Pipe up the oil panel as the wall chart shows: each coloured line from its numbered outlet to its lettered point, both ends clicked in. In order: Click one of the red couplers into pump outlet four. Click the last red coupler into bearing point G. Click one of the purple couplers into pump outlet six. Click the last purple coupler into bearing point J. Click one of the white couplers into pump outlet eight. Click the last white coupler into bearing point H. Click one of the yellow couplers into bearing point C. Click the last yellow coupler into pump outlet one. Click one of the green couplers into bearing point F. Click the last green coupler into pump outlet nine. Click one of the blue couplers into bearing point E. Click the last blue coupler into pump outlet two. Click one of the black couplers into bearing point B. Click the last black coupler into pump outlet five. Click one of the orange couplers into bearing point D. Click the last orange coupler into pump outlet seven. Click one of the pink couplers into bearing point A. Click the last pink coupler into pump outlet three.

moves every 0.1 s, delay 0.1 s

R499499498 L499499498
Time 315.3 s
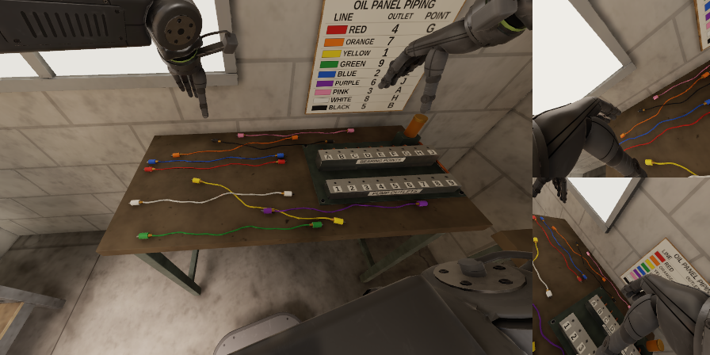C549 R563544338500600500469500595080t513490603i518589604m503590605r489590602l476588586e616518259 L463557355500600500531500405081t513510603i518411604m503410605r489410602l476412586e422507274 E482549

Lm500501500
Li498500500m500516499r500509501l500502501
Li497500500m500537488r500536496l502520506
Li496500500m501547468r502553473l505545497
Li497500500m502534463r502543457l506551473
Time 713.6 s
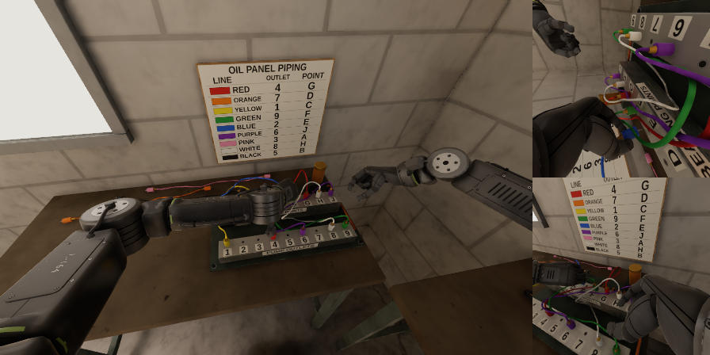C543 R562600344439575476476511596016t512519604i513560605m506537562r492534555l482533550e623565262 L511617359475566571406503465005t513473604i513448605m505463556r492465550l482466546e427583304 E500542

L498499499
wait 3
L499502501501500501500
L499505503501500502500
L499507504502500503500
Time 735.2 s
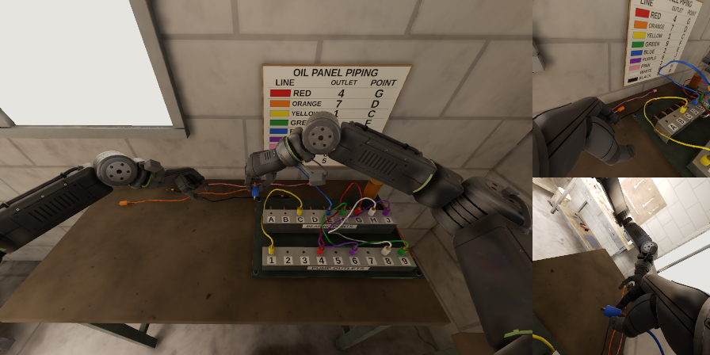C543 R496587332479595523403483483005t513527604i513551606m506538553r492536548l482535543e595569297 L456600343563575479479490403017t513481604i512440605m505463562r492466555l482467550e380572268 E500542

R530529474522489501500
R528531476522490501500
R527532477522491502500
R525535478522491502500t499507498i501493498
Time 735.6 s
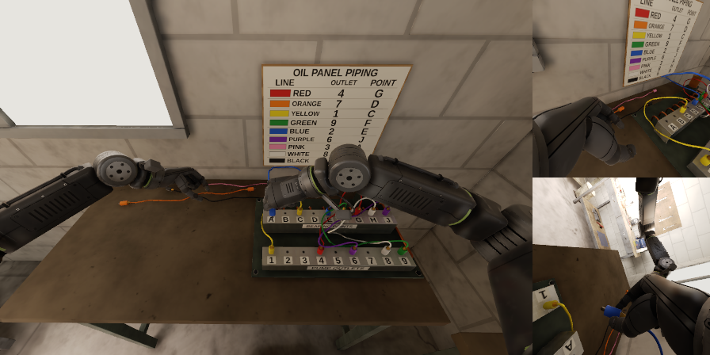C542 R505596325475587541406487469005t513527604i513551606m506538553r492536548l482535543e604573289 L456600343563575479479490403017t513481604i512440605m505463562r492466555l482467550e380572268 E500542

R523538480521491503500t499505499i501495499m500499501r500499501l500499501
R521542482520491504500m499499502r500499502
R518544485518491504500i501494498m499499503l501499502
R514541488514493503500t501505499r500500502
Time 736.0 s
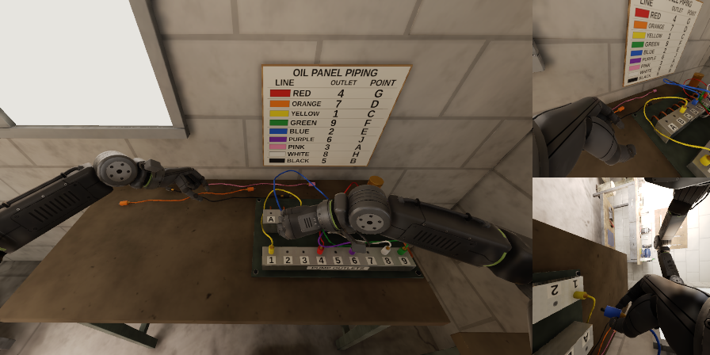C542 R513610319465572560411494456005t512527605i513551606m505537555r492535549l482534544e616579272 L456600343563575479479490403017t513481604i512440605m505463562r492466555l482467550e380572269 E500542

R509535492510494503500
R505527496506496502500
R502519498503497501500
R501511499
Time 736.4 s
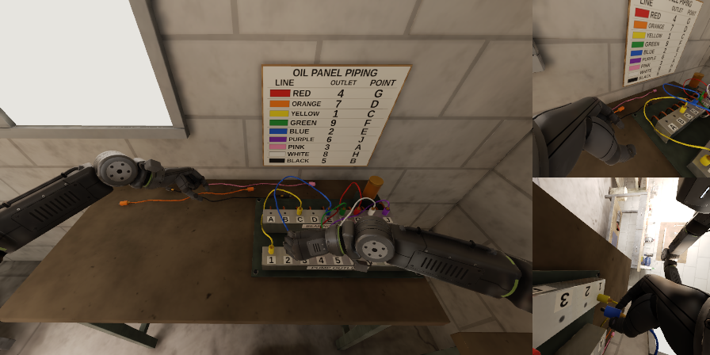C542 R516620317459564565414496450005t513526605i513551606m505537556r492535551l482534546e617581267 L456600344563575479479490403017t513481604i512440605m505463562r492466555l482467550e380573269 E500542

hold
hold
hold
hold
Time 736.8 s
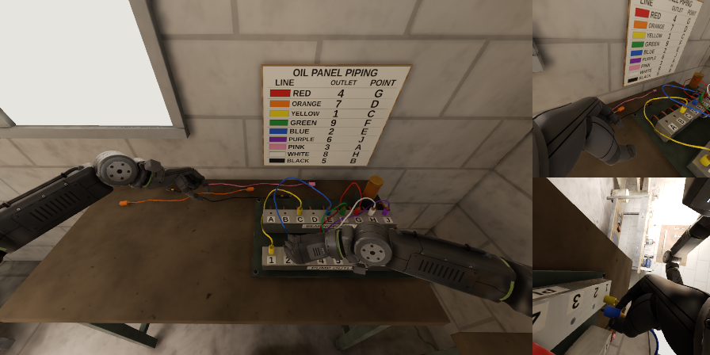C542 R516623317458563565414497448005t513526605i513551606m505537556r492535551l482534546e617582267 L456600343563575479479490403017t513481604i512440605m505463562r492466555l482467550e380573269 E500542

hold
hold
Rt501506498i500496499
hold
R499499499 L499500499
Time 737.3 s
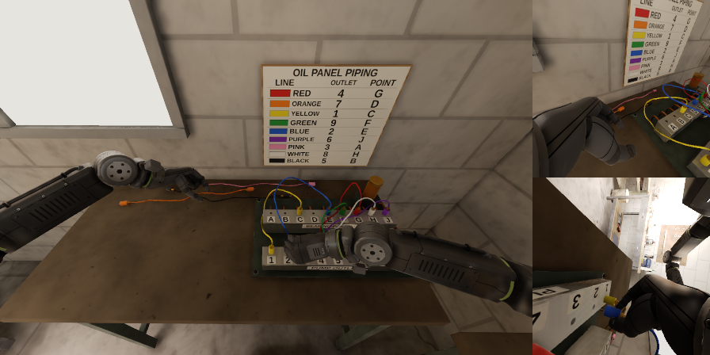C542 R516623317458563565414497448005t513527604i513551606m505537556r492535551l482534546e617582267 L456600343563575479479490403017t513481604i512440605m505463562r492466555l482467550e380573269 E500542

hold
hold
hold
hold
R500503499501500500500i501493498
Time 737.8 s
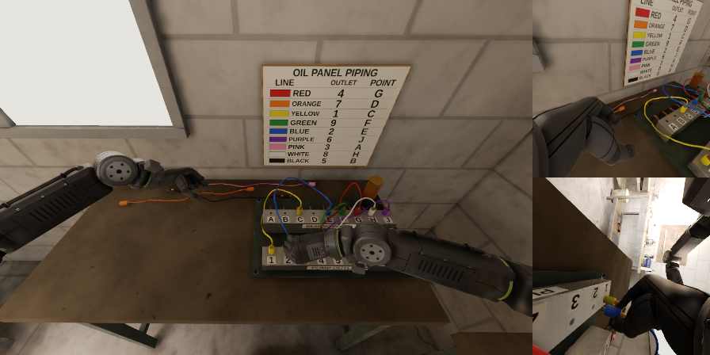C542 R516623317458563565414497448004t513527604i513551606m505537556r492535551l482534546e617582267 L455600344563575479479490403017t513481604i512440605m505463562r492466555l482467550e380573269 E500542

R499506500502500499500
R498508501
R498508501502500498500e497502504
R499507501e497501504
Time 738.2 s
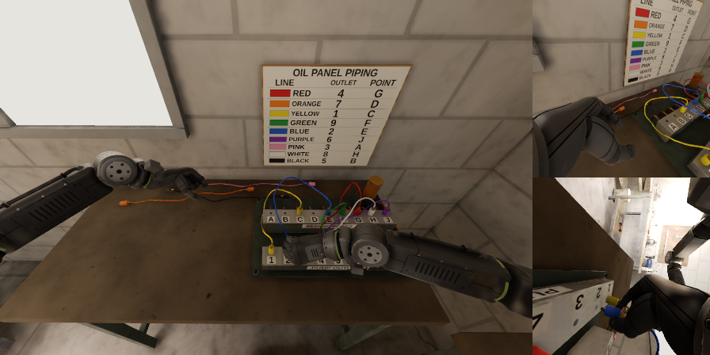C542 R515625317459563566414498448005t513527604i513551606m505537556r492535551l482534546e616584267 L455600344563575479479490403017t513481604i512440605m505463562r492466555l482467550e380573269 E500542

R499506500
R499505500
R500504499499500500500
R500502499494500497500
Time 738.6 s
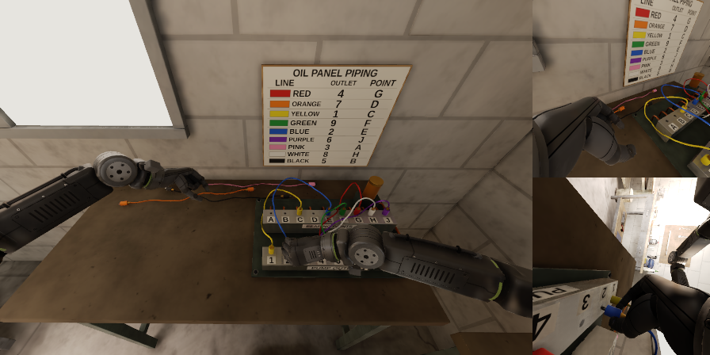C542 R515627318459563567414499448005t513527604i513551606m505537556r492535551l482534546e616584268 L455600344563575479479490403017t513481604i512440605m505463562r492466555l482467550e380573269 E500542

R500500500489500493500
R500499500485500490500t501508498i501493498m500500499r500500499
R500498501483500489500t502509498i501491498l500500499
R500498500482500489500t503510497i502490497m500501498r500500498
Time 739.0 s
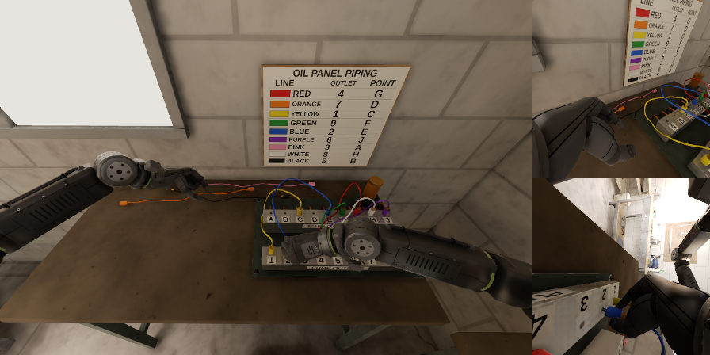C542 R515627318466575557414500448004t511527604i513551606m505537556r492535550l482534545e614583273 L455600344563575479479490403017t513481604i512440605m505463562r492466555l482467550e380573269 E500542

R500498500481500489500t503510497i502488496l500500498
R500499500481500489500t503511496i502487495m500500498r499501498
R499499501482500489500t503512496i502487495m500500498l500501499
R499499501482500489500t502511497i503486495
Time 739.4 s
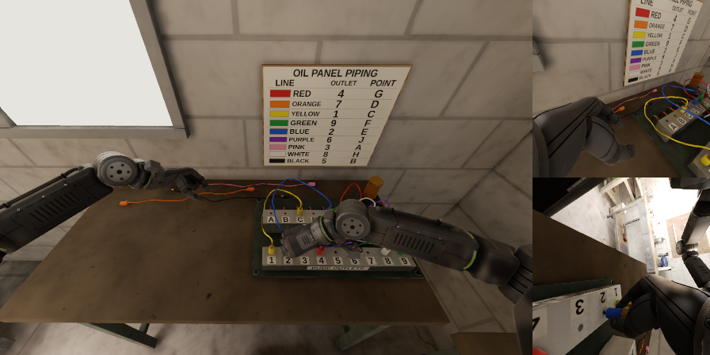C542 R515627318474588541414499448004t512528604i513551606m505538554r491536548l482534544e611582278 L455600344563575479479490403017t513481604i512440605m505463562r492466555l482467550e380573269 E500542

R499498501483500489500r500500499l500501499
R500499500488500492500
hold
Rt503510497i501487496
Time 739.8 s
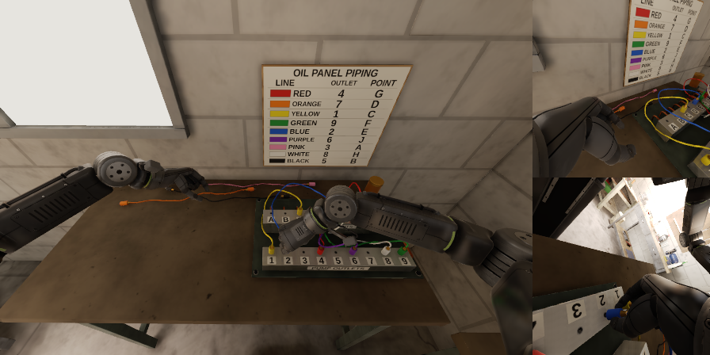C543 R515627317485596525414500449004t511527604i515550606m505538553r491536547l482535543e605581285 L455600343563575479479490403017t513481604i512440605m505463562r492466555l482467550e380572268 E500542

Rt503512496i501486495
Rt503512497
hold
hold
